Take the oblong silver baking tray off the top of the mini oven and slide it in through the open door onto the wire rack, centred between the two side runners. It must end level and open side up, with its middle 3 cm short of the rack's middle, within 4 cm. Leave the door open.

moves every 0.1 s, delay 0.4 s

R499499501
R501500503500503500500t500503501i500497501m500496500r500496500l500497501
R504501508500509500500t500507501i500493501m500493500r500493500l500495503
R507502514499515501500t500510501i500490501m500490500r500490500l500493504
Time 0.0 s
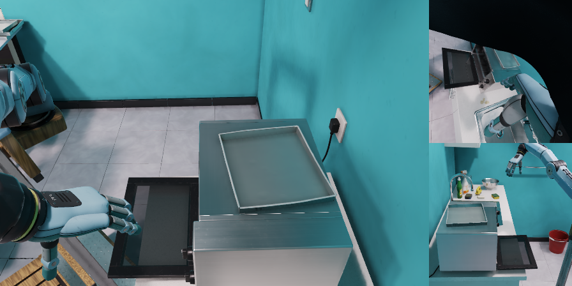C540 R456614328500600500569500572096t515488623i521606624m504606625r487607622l472604602e403590387

R511505521498523501500t500511500i500489500m500489500r500490500l500494503e501434550
R515508527498530502500t500511500i500490500m500489500r500489500l501494503e505436559
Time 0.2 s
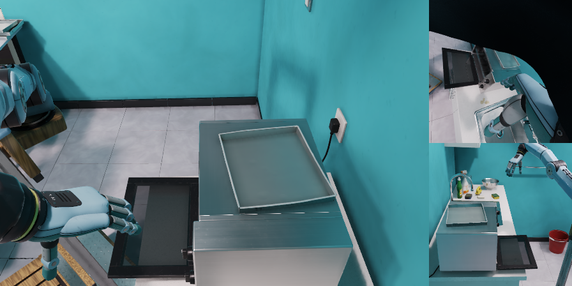C540 R456614328500600500569500572096t515488623i521606624m504606625r487607622l472604602e403590387

R518510532498537502500t500511500i500490500m500489500r500489500l501494503e506438566
R519510534498541502500t500511500i500490500m500489500r500489500l500492503
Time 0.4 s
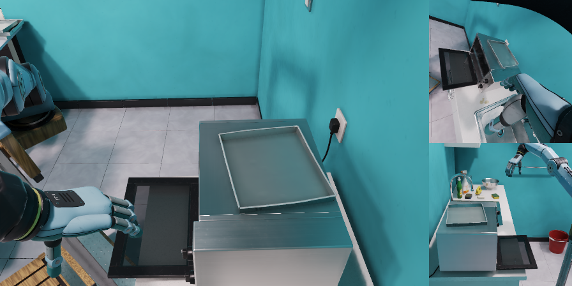C540 R458614329500600500573500568093t515493624i521600626m504601625r487601622l472601604e402585390

R520511536498544502500t500511500i500489500m500489500r500489500l500491502
R521511536499545503500t500511500i500489500m500489500r500489500l500491500
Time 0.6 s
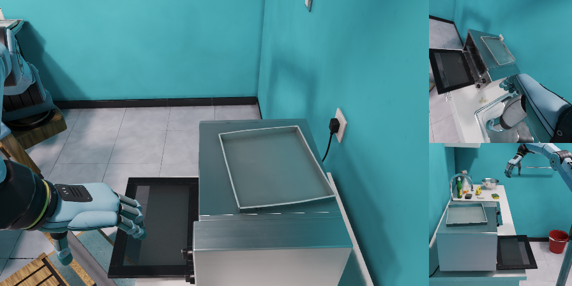C540 R460616332498600500582501558079t515500624i521593625m504594625r488595622l472596606e402574397

R523511537499545503500t500510500i500489500m500489500r500489500l500492499
R523511536500544503500t500509500i500489500m500489500r500489500
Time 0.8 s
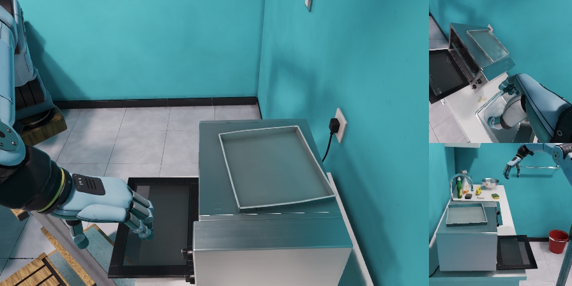C540 R463618338497600500592503538066t515506624i521587626m504588625r488588622l473593608e404564408

R523511536500544502500t500508500i500495500m500495500r500495500l499495499
R523511536500544502500t500502500i500496500m500496500r500496500l500495500
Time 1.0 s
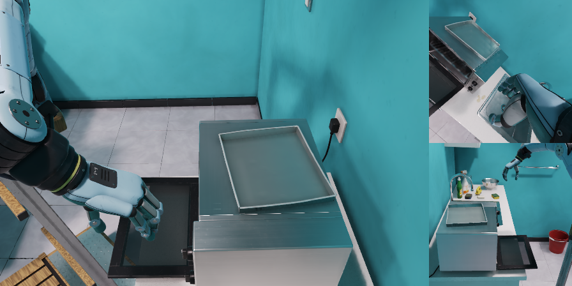C540 R467620343495600500599505513053t515513624i521580626m504581625r488581622l473585610e404555419

R524511536500545503500t500503500m500498500l500494500
R524511536501545503500i500497500l500494500
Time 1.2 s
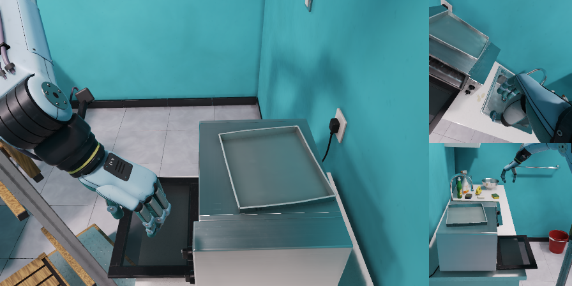C540 R471622350493600502599507487040t515519624i521574626m504574625r487574622l473579609e405549430

R525511536501545502500t501509498i500494499m500497499
R524511536502544502500t500501500i500500499m500499500l500498500
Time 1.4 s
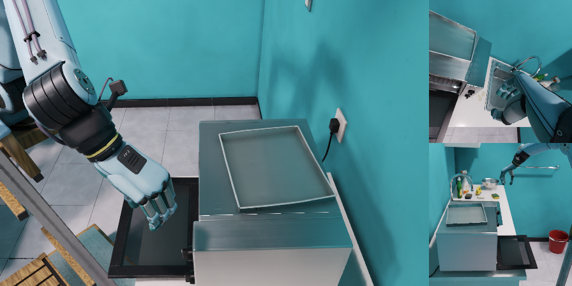C540 R475625357492600505589509456031t515524624i521569626m504570625r488570622l472576609e408545443

R524510536502544502500i500501500
R524510536502545502500
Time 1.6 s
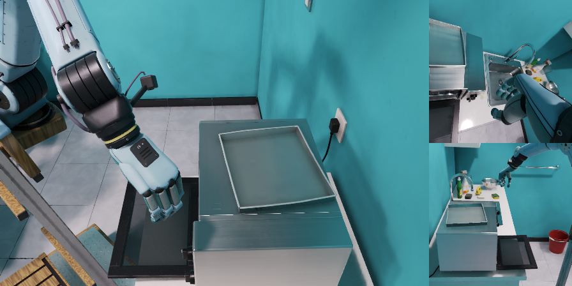C540 R478627362492599507579511439029t515524624i521568626m504568625r488569622l473573609e409544448

R524510536502545502500m500501500
R524510537502544501500
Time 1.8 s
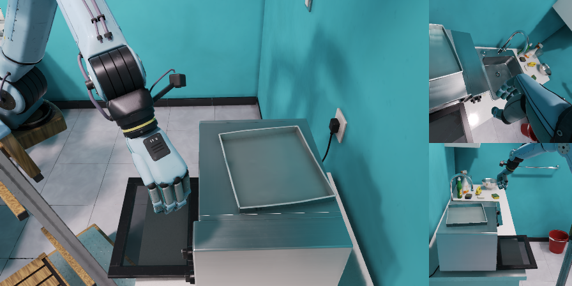C540 R482629368493599510560512421023t516528624i521565625m504567625r488569622l472571609e415545456

R523511536502543501500
R522511536502543500500
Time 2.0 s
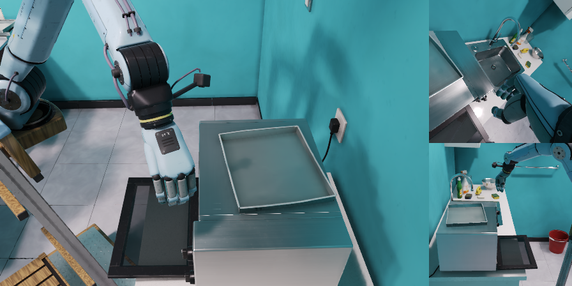C540 R486631374495599514538515409026t515526624i521567625m504567625r488569622l472570609e423549466

R522511535502542500500
R521511535503542500500
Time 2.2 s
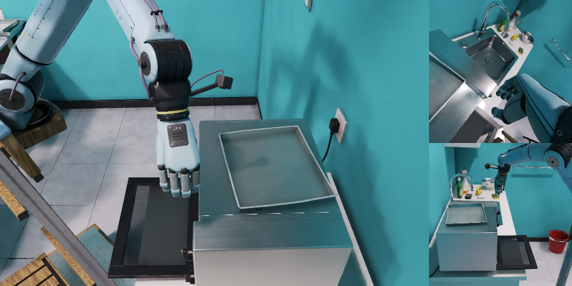C540 R491633380499599516513516402027t515526624i521567625m504568625r488569622l472570609e431555474

R521511535503541499500
R520511534503541499500
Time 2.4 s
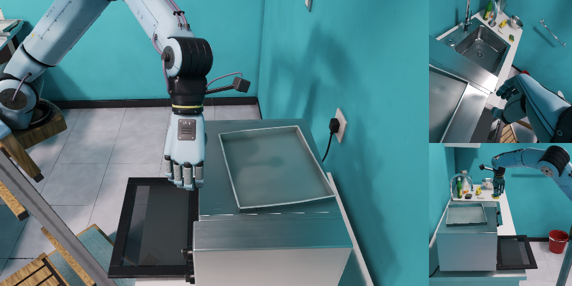C540 R495635386503598517488517402027t515526624i521567625m504568625r488569622l472570609e439562481

R520511534503540499500
R519511532503538499500
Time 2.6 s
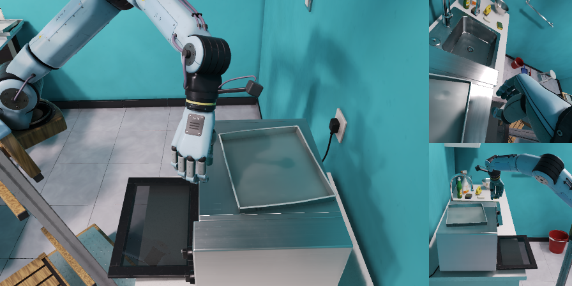C540 R498637391508598517464519408027t515526624i521567625m504568625r488569622l472570609e444569486

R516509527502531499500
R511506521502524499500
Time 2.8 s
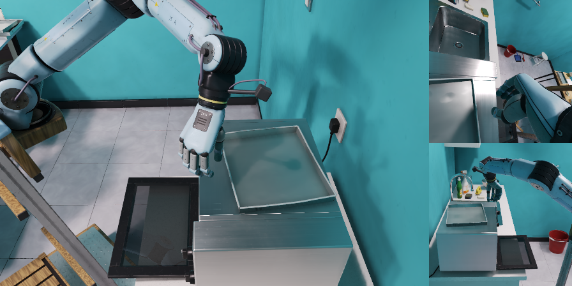C540 R502639397513598516443521420027t515526624i521567625m504568625r488569622l472570609e449575488

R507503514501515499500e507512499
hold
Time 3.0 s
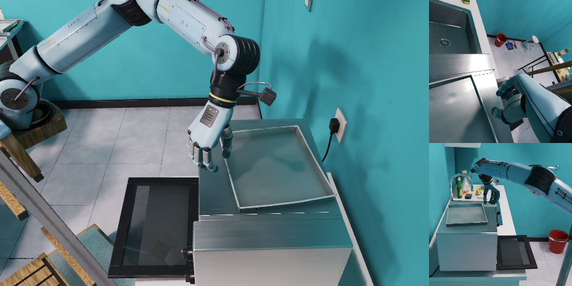C540 R506641403517598514427522436027t515526624i521567625m504568625r488569622l472570609e452580488

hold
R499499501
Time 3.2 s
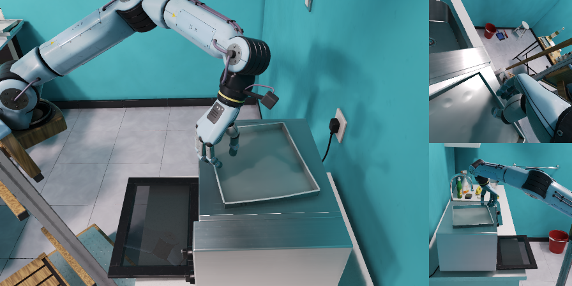C540 R509643407520597511416523451027t515526624i521567625m504568625r488569622l472570609e455584488

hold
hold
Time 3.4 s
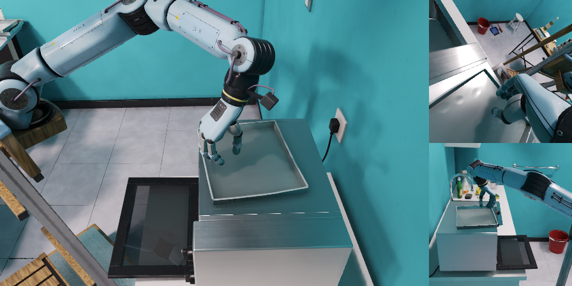C540 R510643409522597510412524458027t515526624i521567625m504568625r488569622l472570609e456586487

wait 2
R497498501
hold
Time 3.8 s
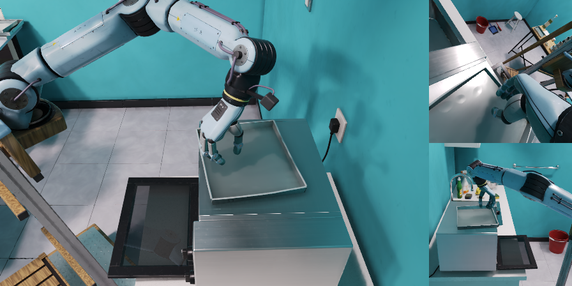C540 R510643409522597510412524459027t515526624i521567625m504568625r488569622l472570609e456587487

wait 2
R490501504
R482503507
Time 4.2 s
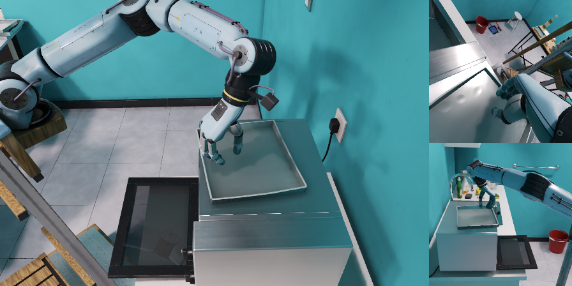C540 R510643409522597510412524459027t515526624i521567625m504568625r488569622l472570609e456587487

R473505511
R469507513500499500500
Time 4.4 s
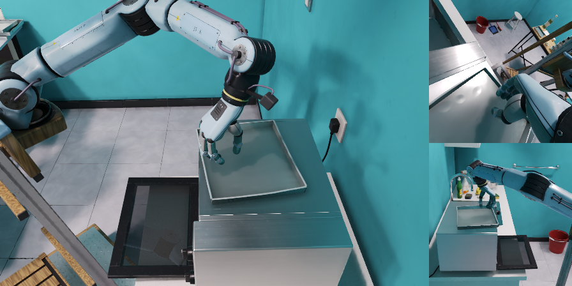C540 R510643409522597510412524459027t515526624i521567625m504568625r488569622l472570609e456587488

R468510513
R470513512
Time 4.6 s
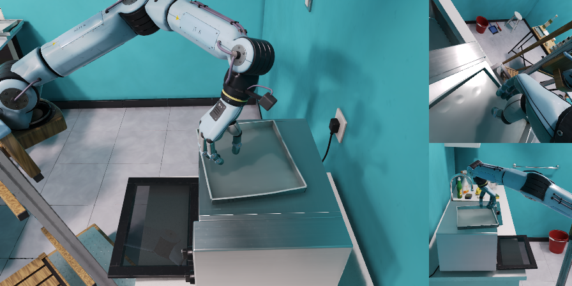C540 R509644410522597510412524459027t515526624i521567625m504568625r488569622l472570609e456587488

R479515508
R488517505
